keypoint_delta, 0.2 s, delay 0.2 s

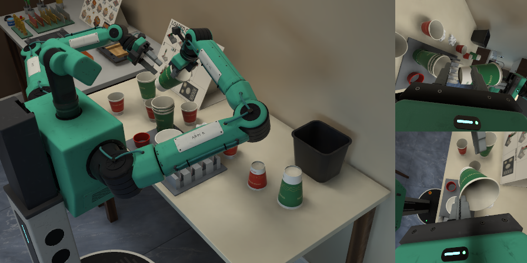R -121 849 1527, -45 81 36, 61 -1 79, 2. L -206 909 1696, 72 55 -41, 45 -83 -33, 48. Camera 1191, -3 59 81, 100 5 0

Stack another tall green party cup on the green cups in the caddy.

R392483557628545447616540443 L530500548409629553402550560
